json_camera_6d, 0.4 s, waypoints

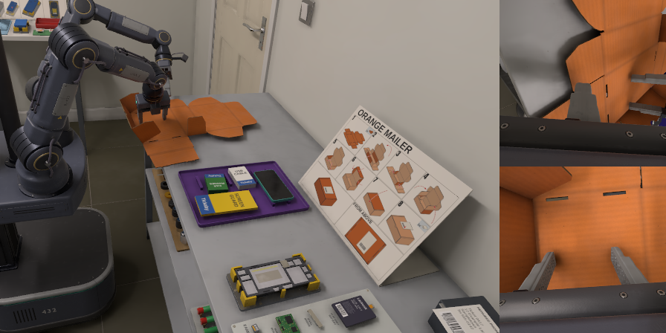R -358 -178 1443, -22 51 83, 91 -21 36, 75. L -332 -298 1596, 14 99 -8, 12 -10 -99, 0. Base. Camera 1479, 12 -83 -54
{"right": {"position": [-0.358, -0.178, 1.443], "rotation": [-0.357, -0.835, 0.418, 0.909, -0.206, 0.363], "gripper": 0.075}, "left": {"position": [-0.332, -0.298, 1.596], "rotation": [0.982, -0.130, 0.134, 0.122, -0.096, -0.988], "gripper": 0.000}, "base": [0.000, 0.000, 0.000]}

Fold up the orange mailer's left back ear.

{"right": {"position": [-0.361, -0.174, 1.445], "rotation": [-0.413, -0.813, 0.410, 0.905, -0.318, 0.281], "gripper": 0.076}, "left": {"position": [-0.323, -0.296, 1.631], "rotation": [0.901, -0.138, 0.412, 0.381, -0.205, -0.901], "gripper": 0.000}, "base": [0.000, 0.000, 0.000]}
